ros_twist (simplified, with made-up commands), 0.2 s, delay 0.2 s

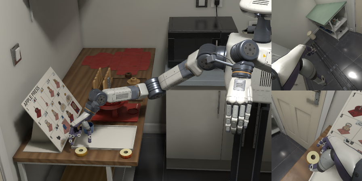R 411 -753 66, 37 20 -91, 46 -89 0, 46, tips 15 5 124, 16 88 125, 6 44 74, -10 40 66, -21 39 59. L 621 -71 417, 0 0 -100, -100 0 0, 96, tips 15 12 123, 21 -106 124, 4 -106 125, -13 -107 122, -28 -104 102. Base. Camera 1675 -29 1059, -84 -29 -46, -31 95 -4

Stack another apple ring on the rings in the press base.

right_twist: {linear: {x: 0.002, y: -0.003, z: -0.003}, angular: {x: 0.00, y: 0.00, z: 0.00}}
right_gripper: {position: 0.046}
right_thumb: {thumb_x: 0.000, thumb_y: 0.000, thumb_z: 0.000}
right_index: {index_x: 0.000, index_y: 0.000, index_z: 0.000}
right_middle: {middle_x: 0.000, middle_y: 0.000, middle_z: 0.000}
right_ring: {ring_x: 0.000, ring_y: 0.000, ring_z: 0.000}
right_little: {little_x: 0.000, little_y: 0.000, little_z: 0.000}
left_twist: {linear: {x: 0.000, y: 0.000, z: 0.000}, angular: {x: 0.00, y: 0.00, z: 0.00}}
left_gripper: {position: 0.096}
left_thumb: {thumb_x: 0.000, thumb_y: 0.000, thumb_z: 0.000}
left_index: {index_x: 0.000, index_y: 0.000, index_z: 0.000}
left_middle: {middle_x: 0.000, middle_y: 0.000, middle_z: 0.000}
left_ring: {ring_x: 0.000, ring_y: 0.000, ring_z: 0.000}
left_little: {little_x: 0.000, little_y: 0.000, little_z: 0.000}
cmd_vel: {linear: {x: 0.000, y: 0.000}, angular: {z: 0.00}}
